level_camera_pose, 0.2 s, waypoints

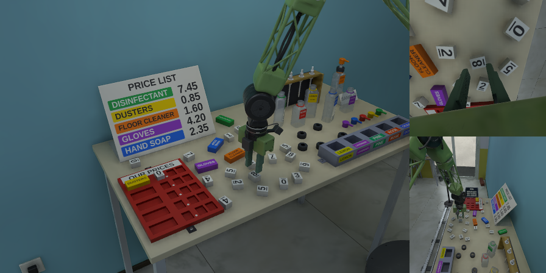R 147 674 890, 0 100 0, 62 0 -78, 35. Base. Camera 1540, -1 52 85, 100 2 0
R537668473500600500562500422035 B500500500

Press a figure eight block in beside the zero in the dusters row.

R538670473500600500561500421035
